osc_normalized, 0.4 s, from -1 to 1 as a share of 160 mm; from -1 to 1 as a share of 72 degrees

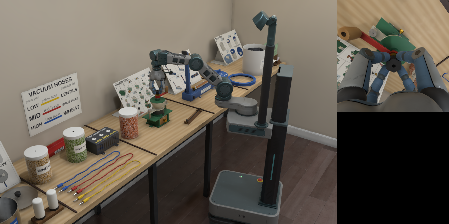R 665 114 245, -1 0 -100, 40 91 0, 30, tips 0 -21 156, 24 0 157, 0 27 157, -25 0 157. Base. Camera -208 2337 1280, 30 -84 -45, -94 -33 -1

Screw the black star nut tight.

[-0.002, 0.002, -0.001, 0.004, 0.002, -0.618, 0.81, 0.000, 0.000, 0.000, 0.000, 0.000, 0.000, 0.000, 0.000, 0.000, 0.000, 0.000, 0.000, 0.000, 0.000, 0.000]
